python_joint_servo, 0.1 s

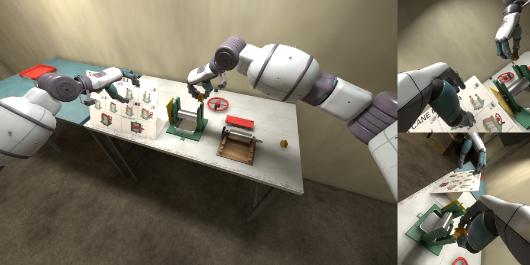R joints 93 35 -73 96 70 -58 -17, 792 -9 239, 31 -9 -95, 32 95 1, 17, tips 22 37 153, 34 74 154, 9 75 154. L joints 49 57 -24 105 72 -38 -8, 781 306 263, 45 -28 -85, -72 45 -53, 66, tips 21 -15 154, 29 -101 155, 6 -101 154. Torso joints 511. Base. Head 0 48. Camera 173 0 660, 67 0 -74, 0 -100 0
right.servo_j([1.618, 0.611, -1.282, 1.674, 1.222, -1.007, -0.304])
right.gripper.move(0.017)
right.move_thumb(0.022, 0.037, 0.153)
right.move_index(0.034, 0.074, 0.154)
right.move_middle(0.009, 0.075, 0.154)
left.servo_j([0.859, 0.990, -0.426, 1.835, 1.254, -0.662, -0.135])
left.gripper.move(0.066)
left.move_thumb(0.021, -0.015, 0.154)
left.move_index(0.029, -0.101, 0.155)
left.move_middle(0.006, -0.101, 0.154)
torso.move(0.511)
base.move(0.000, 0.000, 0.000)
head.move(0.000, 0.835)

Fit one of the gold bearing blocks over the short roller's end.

right.servo_j([1.602, 0.613, -1.282, 1.676, 1.210, -0.989, -0.297])
right.gripper.move(0.002)
right.move_thumb(0.024, 0.054, 0.148)
right.move_index(0.033, 0.066, 0.152)
right.move_middle(0.008, 0.067, 0.151)
left.move_thumb(0.021, -0.014, 0.154)
left.move_middle(0.006, -0.102, 0.155)
